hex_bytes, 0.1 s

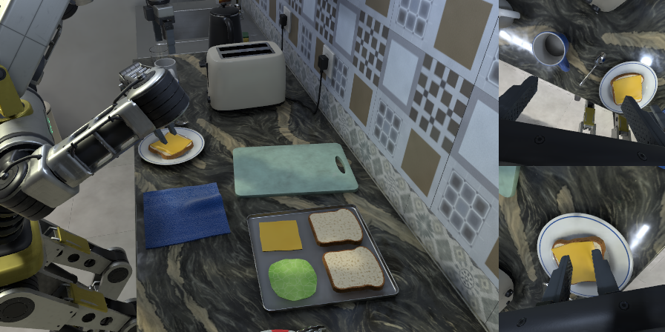R -236 621 951, 20 95 25, -62 32 -71, 27. L -264 456 1211, 0 100 0, 48 0 -88, 110. Base. Camera 718, -1 61 79, 100 1 0

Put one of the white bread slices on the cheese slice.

92D7D380A7EC82386BC0F800800800800800800000800800800
